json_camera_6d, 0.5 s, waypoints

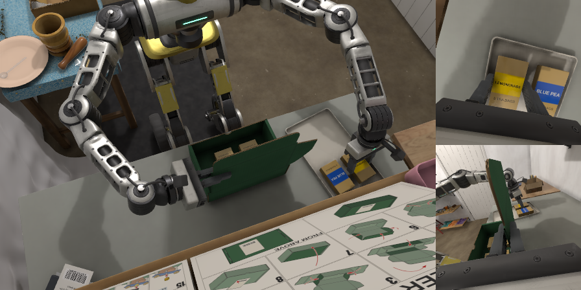R 16 67 884, 90 -25 36, 39 83 -39, 8. L 421 57 1074, 10 59 80, -87 44 -22, 56. Base. Camera 1821, 1 -43 -90
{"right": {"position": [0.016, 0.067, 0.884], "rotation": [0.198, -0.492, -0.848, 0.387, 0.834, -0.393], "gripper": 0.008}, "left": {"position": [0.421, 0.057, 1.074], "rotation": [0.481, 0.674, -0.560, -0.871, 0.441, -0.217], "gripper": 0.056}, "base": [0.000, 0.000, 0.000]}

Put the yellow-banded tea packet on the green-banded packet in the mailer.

{"right": {"position": [0.017, 0.068, 0.885], "rotation": [0.201, -0.491, -0.847, 0.385, 0.835, -0.393], "gripper": 0.004}, "left": {"position": [0.417, 0.047, 1.059], "rotation": [0.477, 0.676, -0.561, -0.873, 0.437, -0.216], "gripper": 0.053}, "base": [0.000, 0.000, 0.000]}
